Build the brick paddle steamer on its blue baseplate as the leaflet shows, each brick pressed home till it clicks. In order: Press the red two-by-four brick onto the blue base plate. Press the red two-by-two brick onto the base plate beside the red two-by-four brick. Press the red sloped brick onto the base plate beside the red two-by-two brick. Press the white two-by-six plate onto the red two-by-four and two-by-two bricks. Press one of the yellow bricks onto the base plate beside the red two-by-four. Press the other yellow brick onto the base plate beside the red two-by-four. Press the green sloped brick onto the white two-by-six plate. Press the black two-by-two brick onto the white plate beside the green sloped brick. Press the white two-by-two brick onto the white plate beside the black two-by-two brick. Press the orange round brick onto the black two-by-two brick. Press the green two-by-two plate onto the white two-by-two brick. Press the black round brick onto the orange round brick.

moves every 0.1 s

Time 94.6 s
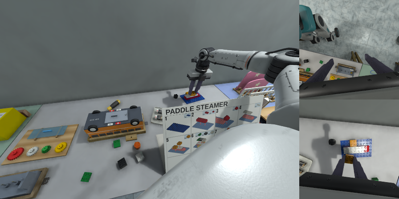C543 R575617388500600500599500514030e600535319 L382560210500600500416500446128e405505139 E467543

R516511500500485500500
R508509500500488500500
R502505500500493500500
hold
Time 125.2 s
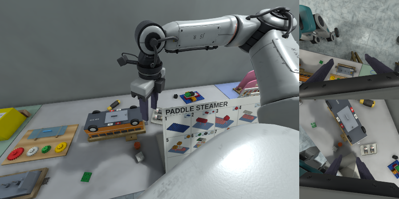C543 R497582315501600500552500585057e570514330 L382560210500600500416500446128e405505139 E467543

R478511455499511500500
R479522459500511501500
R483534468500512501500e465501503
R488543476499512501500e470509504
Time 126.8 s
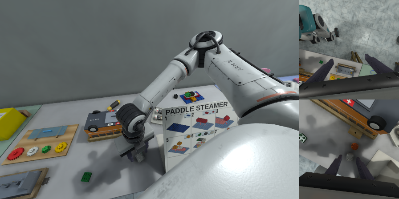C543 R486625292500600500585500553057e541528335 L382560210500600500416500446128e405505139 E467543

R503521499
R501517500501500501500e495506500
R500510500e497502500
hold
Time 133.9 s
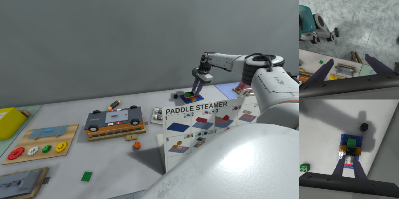C543 R584624400500600500468500595030e589541328 L382561210500600500416500446128e405505140 E467543

R500509500
R500504500
R500503500
R500502500
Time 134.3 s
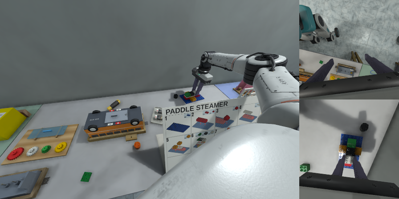C543 R584624399500600500468500595030e589540326 L382560210500600500416500446128e405505140 E467543

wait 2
R500501500500500500517
hold
R501500500
hold
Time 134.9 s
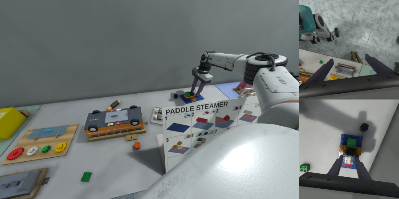C543 R584624399500600500468500595047e589540326 L382560210500600500416500446128e405505139 E467543

hold
R500500500
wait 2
R500489500500500500510
R498476498500501500500e507487496 Le500500500
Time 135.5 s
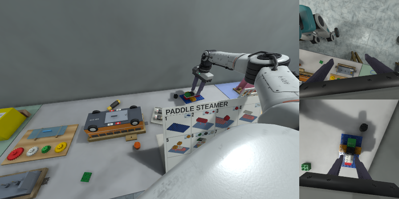C543 R584621399500600500468500595047e590539326 L382560210500600500416500446128e405505139 E467543

R488469489500507500500e516483489
R477468479500513500500e522485485
R469476470500516500500
R464486465500516500500
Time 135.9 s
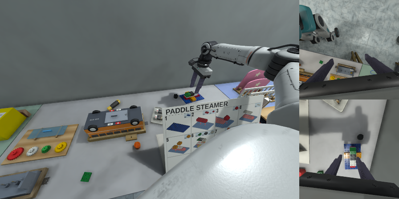C543 R573609389501600501487499599057e599533320 L382560210500600500416500446128e405505139 E467543

R461491463499516500500
R460492463499516501500
R461492463499516501500
R461492463499516501500
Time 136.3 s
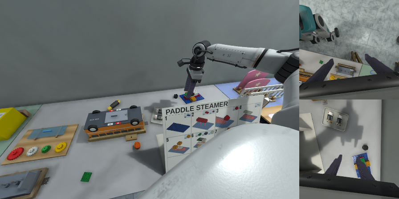C543 R558605375501600501508499600057e604534315 L382560210500600500416500446128e405505139 E467543

R460492463499516501500
R460492462499516500500
R460492462499516500500e491492507
R460493463499516501500e488490509
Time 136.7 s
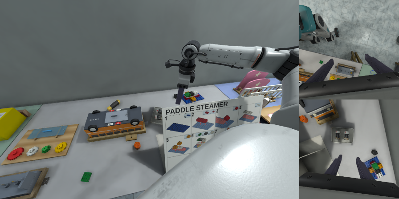C543 R538601356501600501535499594057e603532317 L382560210500600500416500446128e405505139 E467543

R460492463499516501500
R461492463499516501500
R461492463499517501500
R461492463499517500500
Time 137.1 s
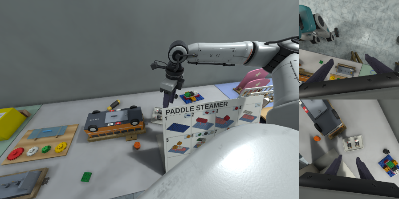C543 R520598340500600501557499582057e595528322 L382560210500600500416500446128e405505139 E467543

R461492463499516500500e471483515
R461492463499516501500
R461492463500516501500
R461493463500516501500
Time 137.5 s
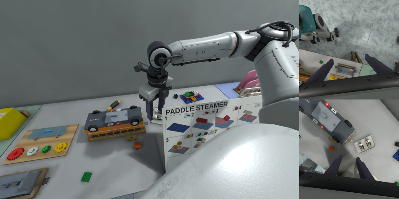C543 R503594323501600501575499566057e580521329 L382560210500600500416500446128e405505139 E467543

R461493464499516501500
R462495464499516500500e453483506
R465509467500517500500
R470524472500517501500
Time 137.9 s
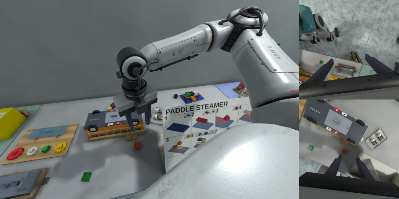C543 R489594310501600501588499548057e558514332 L382560210500600500416500446128e405505140 E467543

R481540483499516501500
R492549494499516501500
R498549499500516501500
R500544500500516501500e492520504
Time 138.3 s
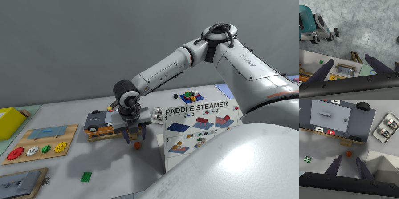C543 R483613305501600500597499525057e548522334 L382560210500600500416500446128e405505139 E467543

R501532500500514501500e494514502
R501520500500511500500
R500510500500506500500
hold
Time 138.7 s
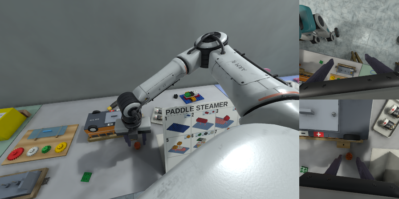C543 R483624305501600500600499509057e545528335 L382560210500600500416500446128e405505139 E467543

hold
hold
R500508501500499501500
R500516501501498501500
R500518501
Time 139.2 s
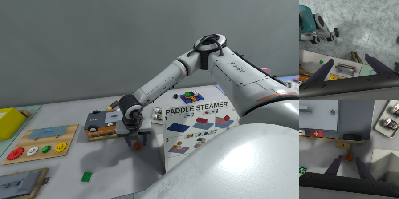C543 R483627305500600500600500510057e545530335 L382560210500600500416500446128e405505139 E467543

R500516500500500500500
R500510500
hold
hold
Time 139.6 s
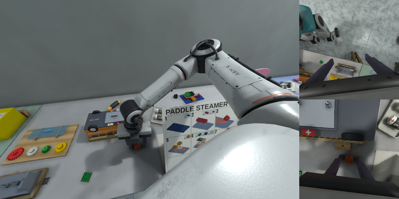C543 R483632305500600500599500510057e544532336 L382560210500600500416500446128e405505139 E467543

R500500500500500500460
R500500500500500500460
R500500500500500500460
R500500500500500500460
R500500500500500500468
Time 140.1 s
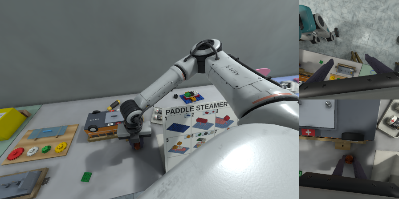C543 R483632305500600500599500510030e544532336 L382560210500600500416500446128e405505139 E467543

hold
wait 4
R500489500
R500476500
R500463500500505499500e507477498
